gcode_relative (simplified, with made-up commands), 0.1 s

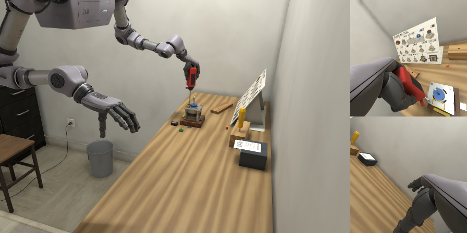R 323 -290 287, 35 -8 -93, 93 13 34, 96, tips 15 -12 123, 26 105 124, 5 106 125, -16 106 122, -40 102 103. L 353 479 258, 3 -2 -100, -70 -71 0, 35, tips 11 -19 123, 22 -68 125, 5 -69 125, -12 -43 56, -28 -40 51. Base. Camera 698 -911 658, -27 87 -41, 95 31 3

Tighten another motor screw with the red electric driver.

T2 G91 G1 X0.0 Y0.0 Z0.0 A0.0 B0.0 C0.0 S20.1
